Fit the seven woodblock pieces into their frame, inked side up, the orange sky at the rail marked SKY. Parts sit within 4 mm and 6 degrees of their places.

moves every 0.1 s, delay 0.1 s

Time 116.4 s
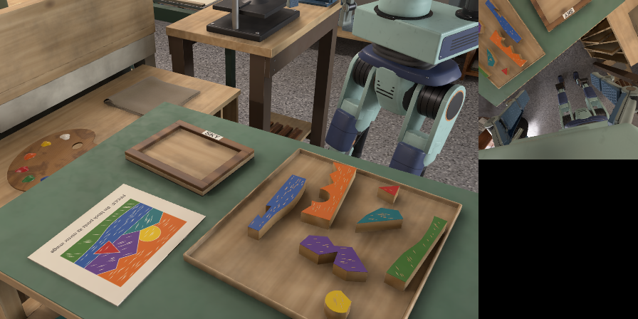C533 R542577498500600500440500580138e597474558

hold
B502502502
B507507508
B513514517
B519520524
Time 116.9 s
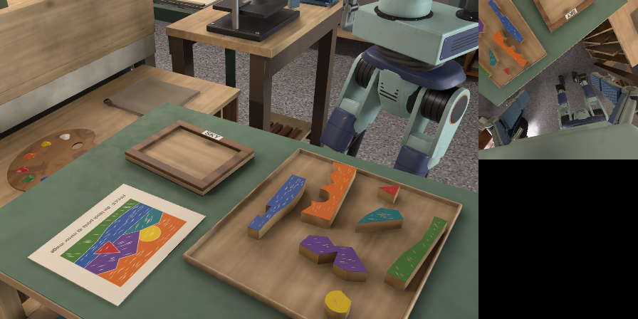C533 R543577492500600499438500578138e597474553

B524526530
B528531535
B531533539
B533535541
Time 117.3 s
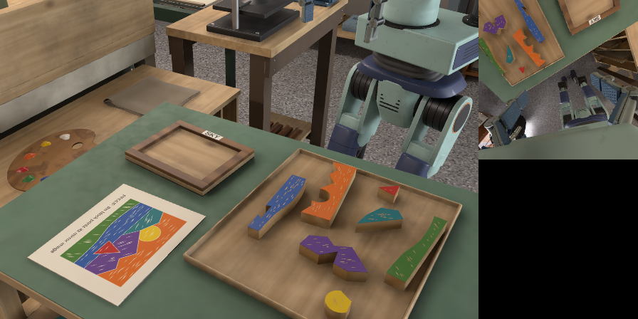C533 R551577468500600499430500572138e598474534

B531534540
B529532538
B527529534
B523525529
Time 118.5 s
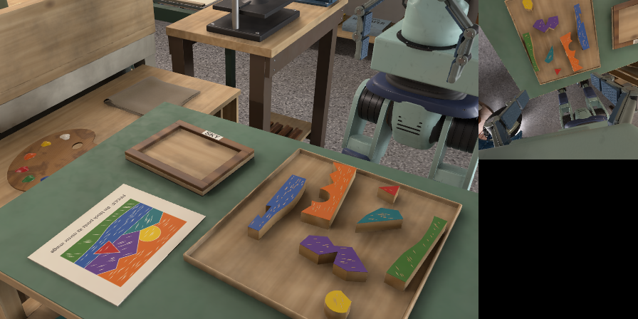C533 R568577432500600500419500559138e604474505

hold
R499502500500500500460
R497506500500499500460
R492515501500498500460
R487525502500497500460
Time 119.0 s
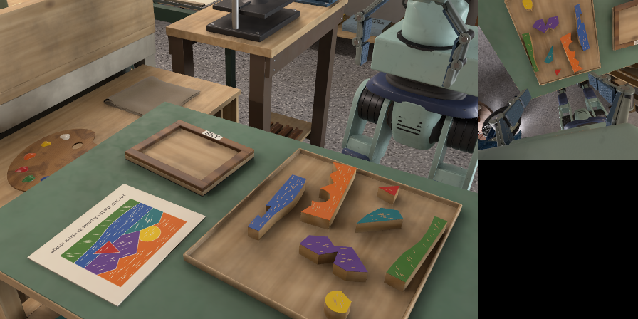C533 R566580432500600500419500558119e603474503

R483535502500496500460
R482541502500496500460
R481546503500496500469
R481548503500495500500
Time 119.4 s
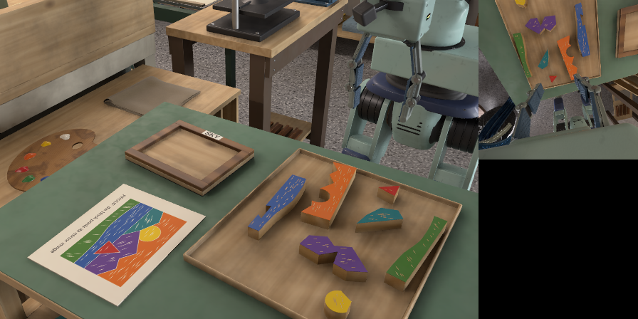C533 R558600433501600500415500552059e598478492

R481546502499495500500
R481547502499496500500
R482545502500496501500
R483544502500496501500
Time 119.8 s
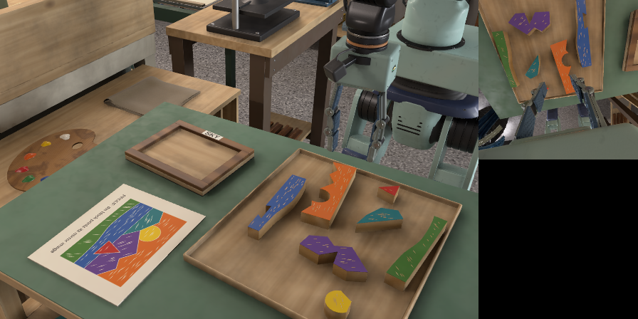C533 R550618433501600500412500547059e588485480

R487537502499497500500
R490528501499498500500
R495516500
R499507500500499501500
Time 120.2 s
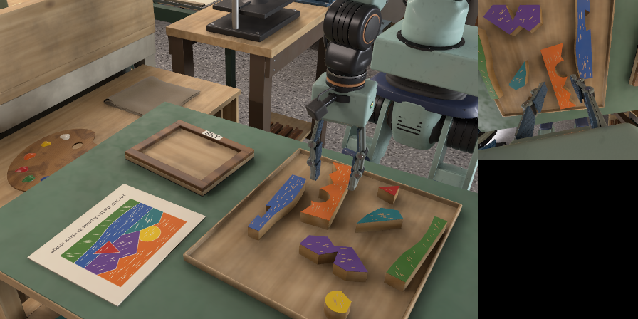C533 R546631434501600500410501544059e581492474

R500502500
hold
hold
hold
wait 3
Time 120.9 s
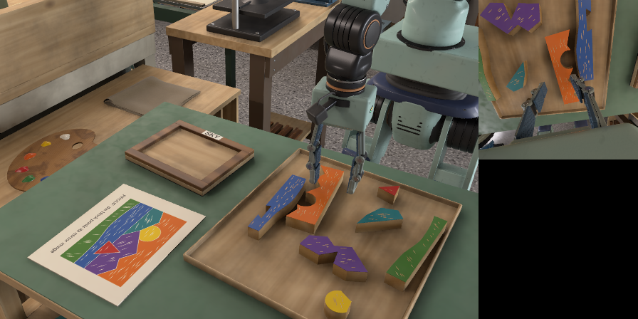C533 R546632434500600500410500543059e581492474

R499500506500500500490
R499500512
R498500518
R498500521500501500500
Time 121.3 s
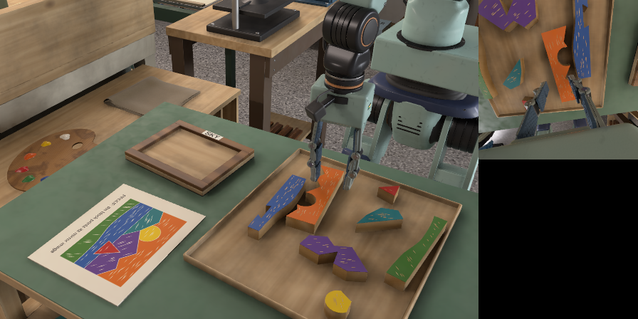C533 R545632438500600500410500543049e580491476

R499500516
R499500507
hold
hold
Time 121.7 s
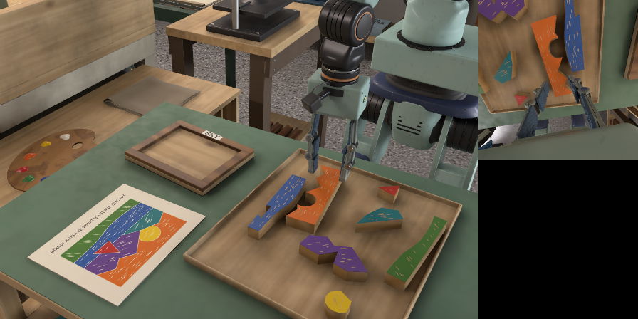C533 R545632443500600500410500544049e580490478

hold
hold
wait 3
R500507500
R499514499
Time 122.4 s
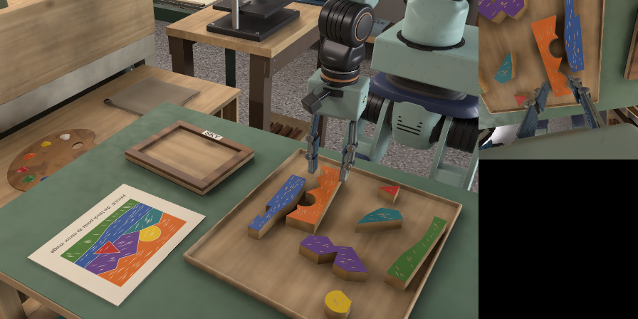C533 R545633443500600500410500544049e579490477

R499516499
R500512500
R500506500
hold
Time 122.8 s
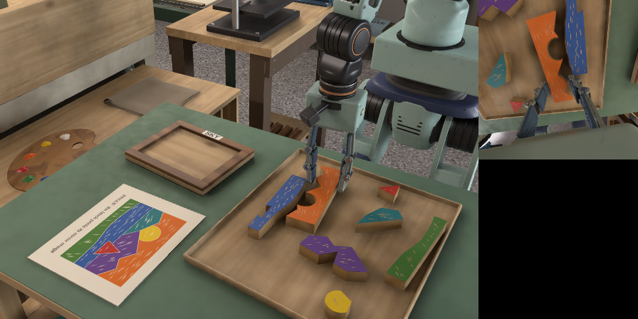C533 R544638442500600500410500544049e577493475

hold
hold
R500500501500500500460
R500500501500500500460
R500500500500500500460
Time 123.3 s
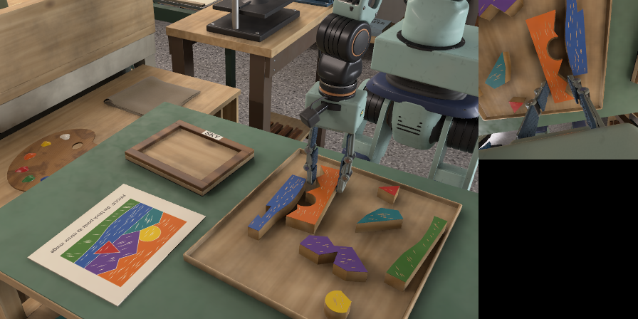C533 R544638442500600500410500544042e577493475

R500500500500500500490
R500500500500500500490
R500500500500500500490
R500497500
R500491500
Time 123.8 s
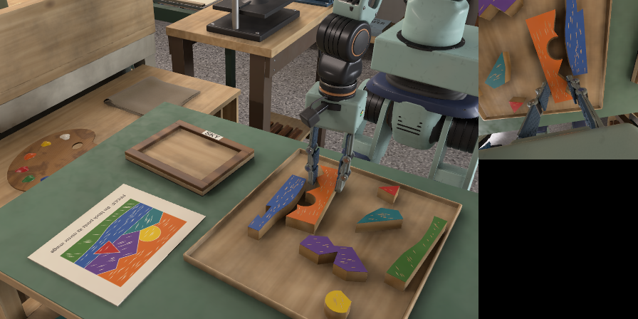C533 R544638442500600500410500544042e577493475

R500484500
R498478501500499500500
R492476505500495500500
R483481511500490500500
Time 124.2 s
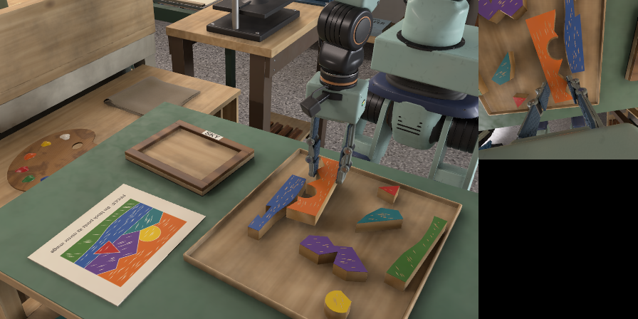C533 R543629443500600500409500541042e580488480

R473488517500485499500
R464495523500481499500
R459499525499478500500
R458501527499477501500
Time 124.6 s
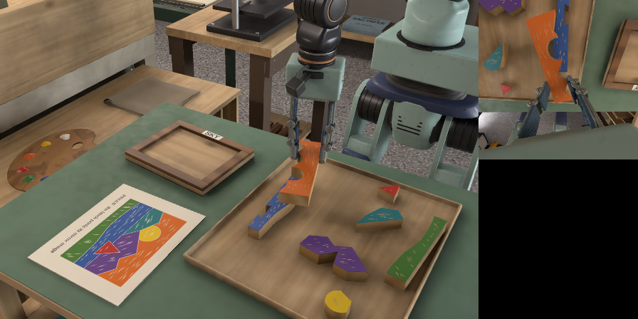C533 R531626451501600500402501519042e571488488

R459500527500478501500
R458500527500477501500
R458500527500476500500
R458500527499477501500e478510516
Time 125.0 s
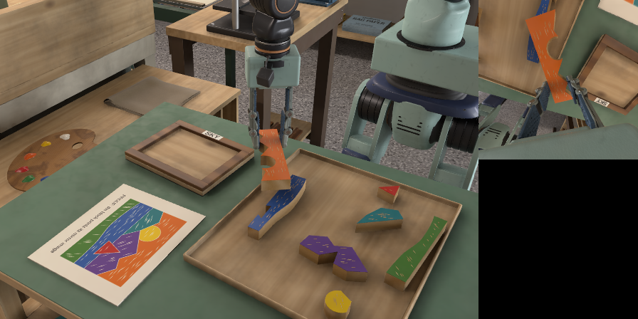C533 R512626463501600500401501483042e560492496

R459500527499477501500e479511517
R459499526500477501500
R458499527500477501500
R457500528500477501500
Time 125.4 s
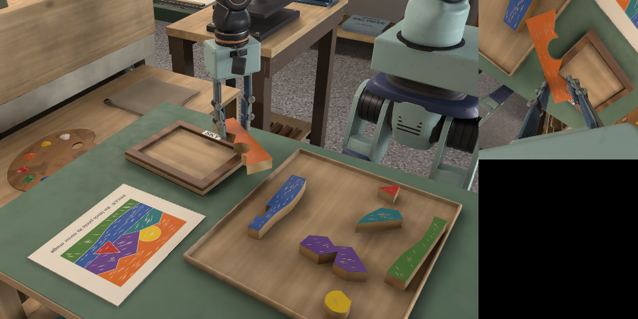C533 R494626474500600500413500450042e551497503

R460503526499478500500
R462506524499479500500
R469510520500483501500
R480512512500489501500
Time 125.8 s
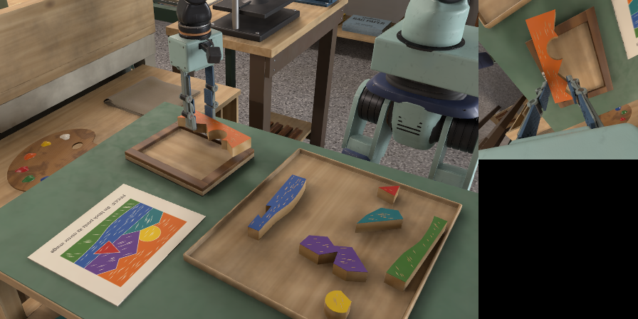C533 R476628485501600500434500425042e541506512

R491510505500494501500
R497507502
hold
R500501500
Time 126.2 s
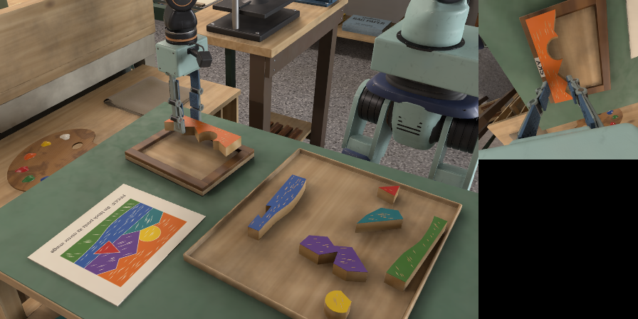C533 R473632488500600500440500420042e538509512

hold
hold
R500499500
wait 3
R500501500
R500503499500499500500
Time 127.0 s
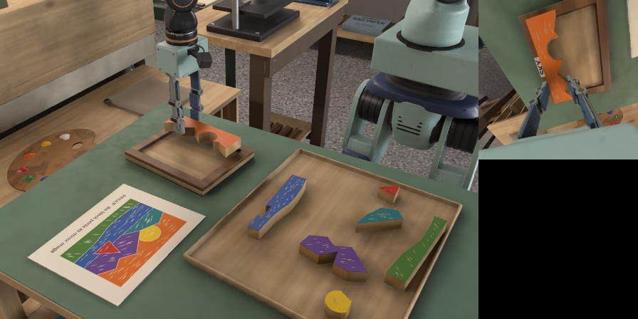C533 R472632488500600500440500420042e538509512

R500505499
R500506500
R500505501
R500504501
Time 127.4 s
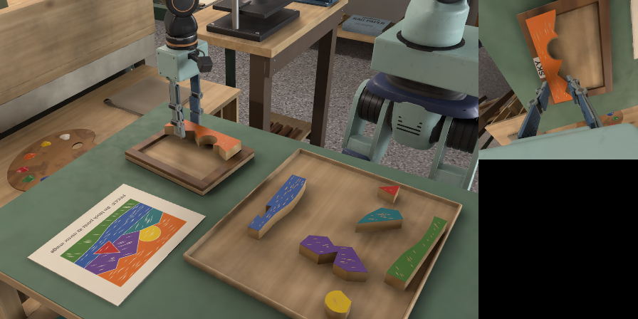C533 R472635488500600500441500419042e537510512

R501503500
R501504501
R501503501
hold
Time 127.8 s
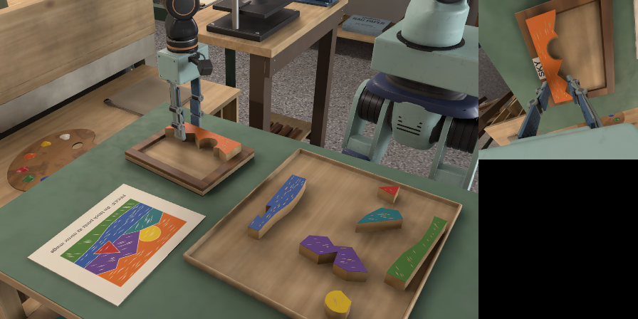C533 R473636488500600500440500420042e537511512

hold
R500500500500499500514
R500500500500499500508
hold
R500500500
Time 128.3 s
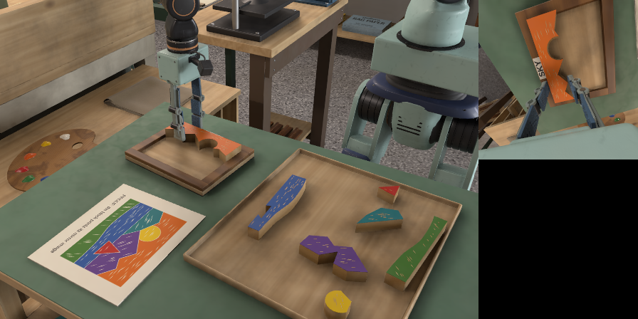C533 R473636488500600499441500420050e537511512

R500498500
R500494500
R501490499
R503485495500501500500
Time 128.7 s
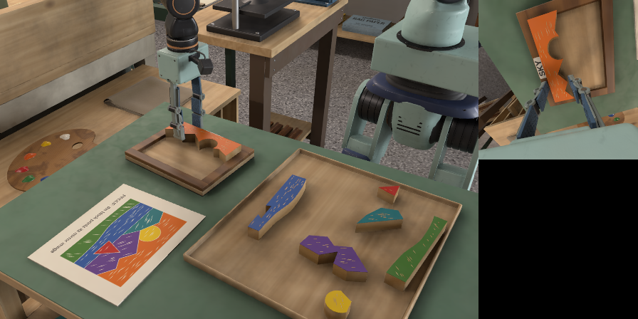C533 R473634488500600500441499419050e538510513

R506484488
R512486476500502500500
R518490465500504500500
R523495457501504500500
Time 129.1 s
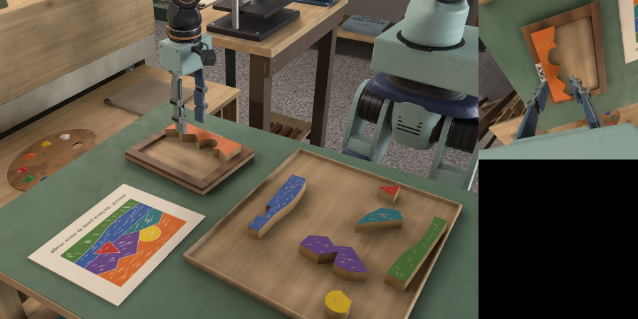C533 R477628480500600499439499421050e542505508

R525499452501504500500
R526500451500505500500
R526500451500505499500
R526500452500505499500
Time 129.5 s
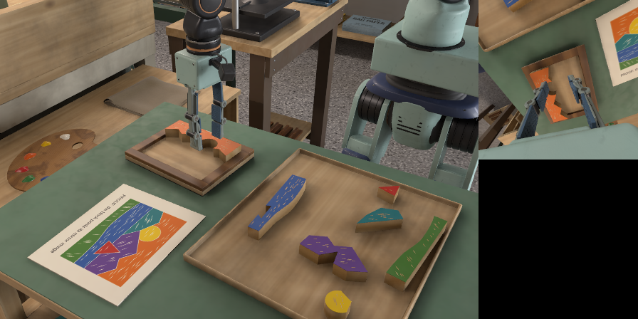C533 R488627460499600500433500426050e547504496

R526501452500505500500
R526500451499505500500
R525500451499504500500
R525500451500504500500
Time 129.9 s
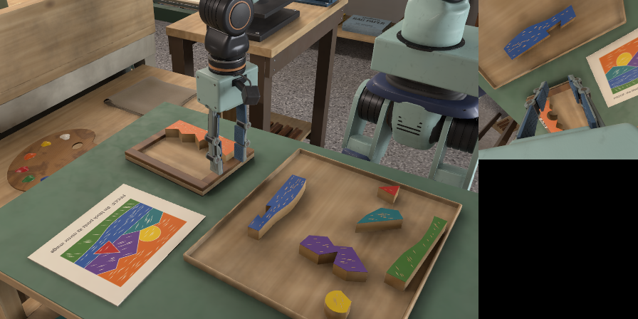C533 R500627438500600500428500431050e552505484

R526500452500505500500
R527500451500505500500
R525500452500504500500
R525500452499504500500
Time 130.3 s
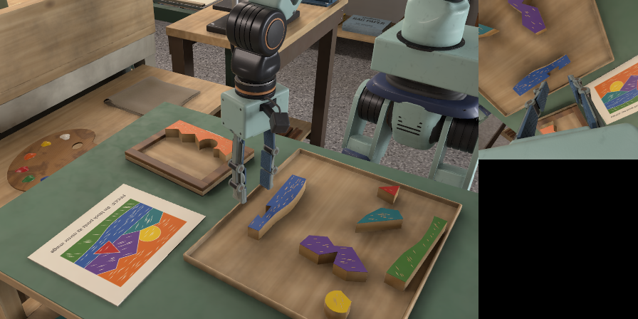C533 R511627417500600501423500436050e558509472

R525500452499505500500
R527500451500505500500
R526501452500505500500
R525501452499504500500
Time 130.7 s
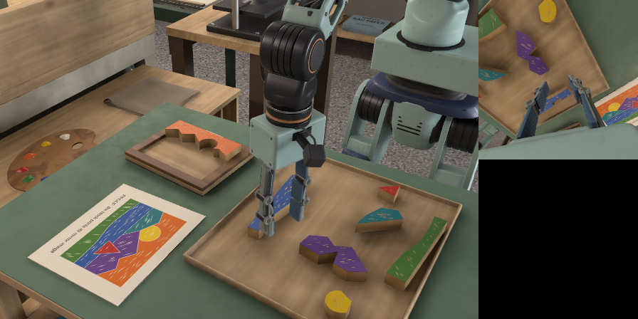C533 R524627393500600501418500443050e563517460

R524502453499504500500
R524505454499505500500
R522509458499504500500
R517511468499503500500
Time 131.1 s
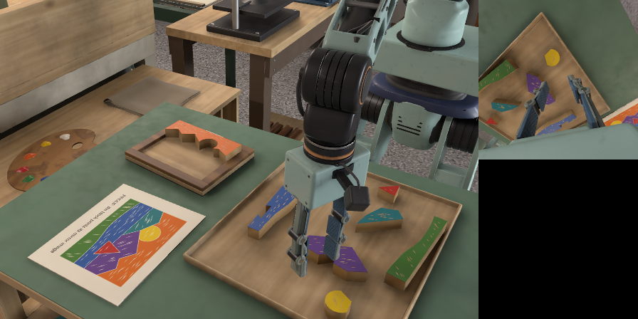C533 R534629375500600500415500448050e569531449

R510511480
R504507491
R501503497500500500500
hold
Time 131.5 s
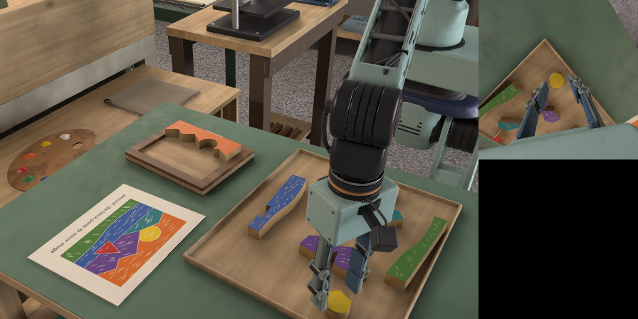C533 R538632368500600500414500450050e571538445

hold
hold
hold
hold
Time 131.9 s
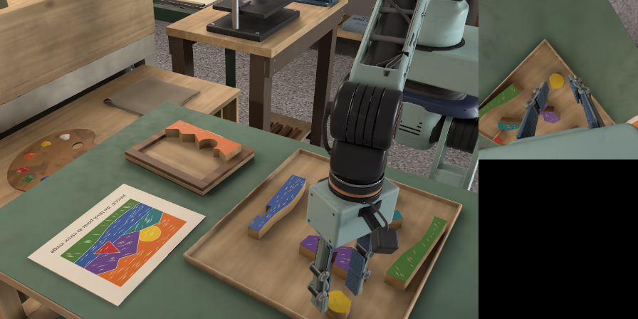C533 R538632368500600500414500450050e571538445

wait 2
R502502500
R504503500
R503505500
R501507500
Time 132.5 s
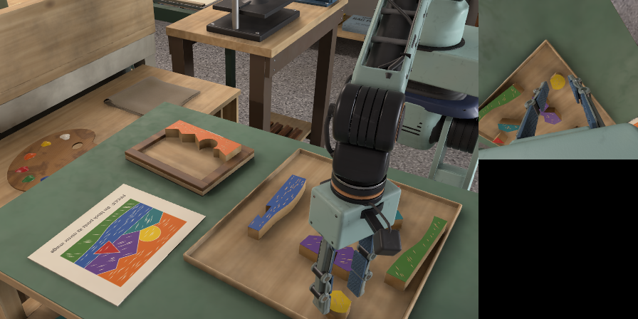C533 R539634368500600500414500450050e571538445

R500508501
R500507500
R500504500
hold
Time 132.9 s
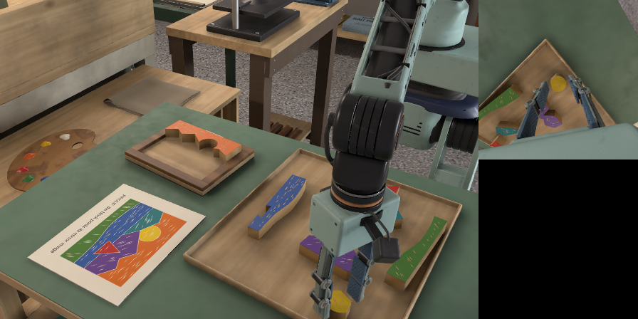C533 R539637368500600501414500450050e571540445

hold
R500500500500500500460
R500500500500500500460
R500500500500500500460
R500500500500500500460
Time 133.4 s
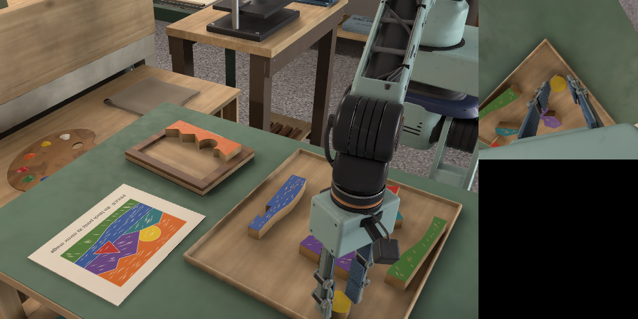C533 R539637368500600500414500450035e571540445

R500500500500500500490
R500500500500500500490
R500499500500500500490
R500494500
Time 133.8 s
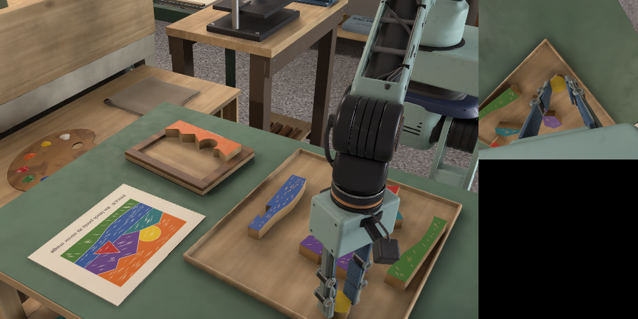C533 R539636368500600500414500450034e571540445

R500487500
R499480502500501500500
R498477505500504500500
R493479515500510500500
